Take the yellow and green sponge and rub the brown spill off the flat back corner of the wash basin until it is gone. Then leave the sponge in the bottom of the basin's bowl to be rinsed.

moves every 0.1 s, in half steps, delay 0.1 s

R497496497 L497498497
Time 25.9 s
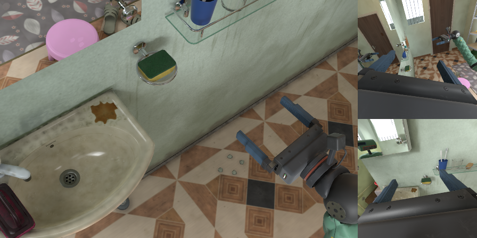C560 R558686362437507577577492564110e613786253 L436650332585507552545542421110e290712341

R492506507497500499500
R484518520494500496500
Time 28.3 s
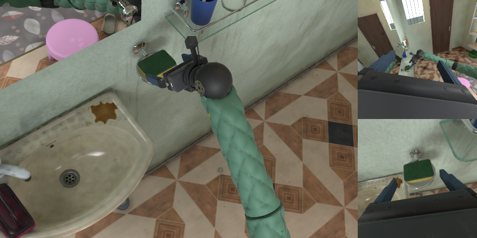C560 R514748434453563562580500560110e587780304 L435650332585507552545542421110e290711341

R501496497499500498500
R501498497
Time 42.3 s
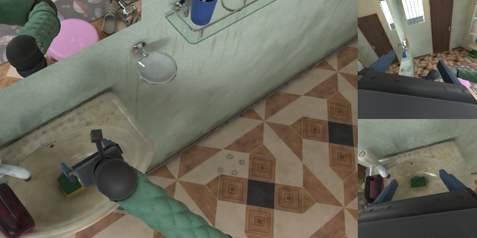C560 R464765375456569558580500560109e578800296 L435650332585507552545542421110e290711341

hold
hold
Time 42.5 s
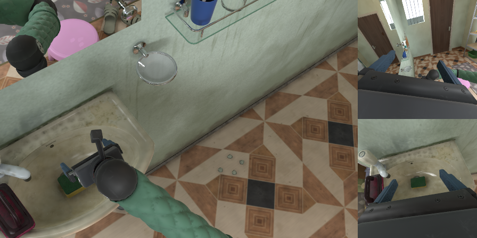C560 R464765375456569558580500560109e578800296 L435650332585507552545542421110e290711341

hold
hold
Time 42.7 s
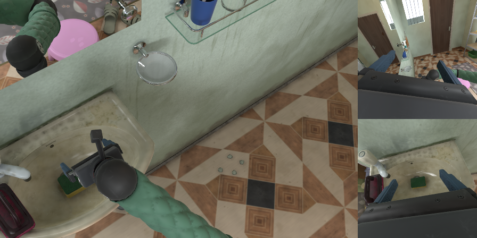C560 R464765375456569558580500560109e578800296 L435650332585507552545542421110e290711341

hold
hold
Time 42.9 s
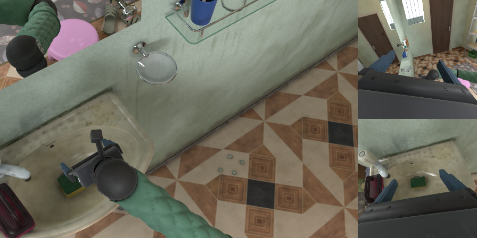C560 R464765375456569558580500560109e578800296 L435650332585507552545542421110e290711341

hold
hold
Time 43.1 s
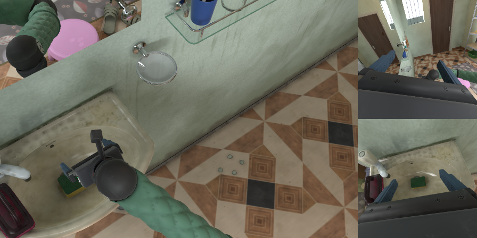C560 R464765375456569558580500560109e578800296 L435650332585507552545542421110e290711341

hold
hold
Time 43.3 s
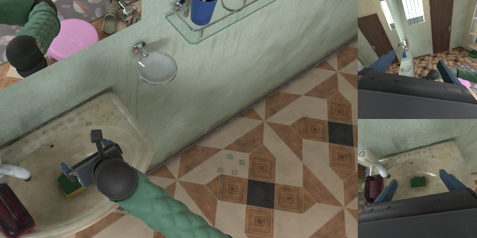C560 R464765375456569558580500560109e578800296 L435650332585507552545542421110e290711341

hold
hold
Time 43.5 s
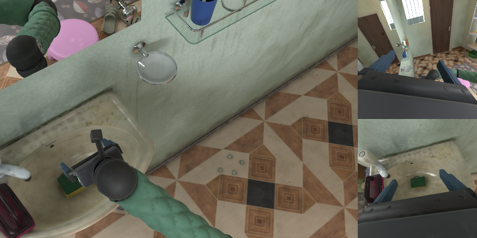C560 R464765375456569558580500560109e578800296 L435650332585507552545542421110e290711341

hold
hold
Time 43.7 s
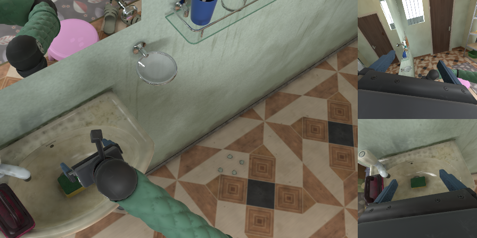C560 R464765375456569558580500560109e578800296 L435650332585507552545542421110e290711341

done
